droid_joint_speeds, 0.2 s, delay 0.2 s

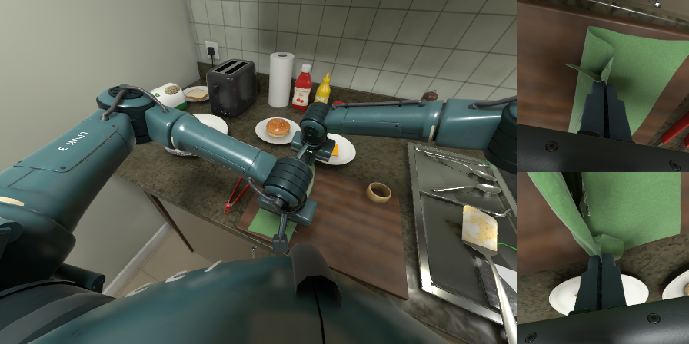R joints 96 12 -113 78 78 -67 86, 572 -49 68, 35 -10 -93, 25 97 -1, 2. L joints 86 18 -101 121 -115 82 -88, 352 2 66, 26 -6 -96, 24 97 1, 2. Torso joints 474. Base. Camera 107 18 490, 66 15 -73, 22 -98 0

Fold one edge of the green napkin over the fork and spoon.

[-0.06, -0.05, -0.01, -0.08, -0.03, 0.03, 0.00, 1.00, -0.05, 0.04, -0.06, -0.02, -0.08, -0.05, -0.02, 0.99, 0.000, 0.000, 0.000, 0.00]
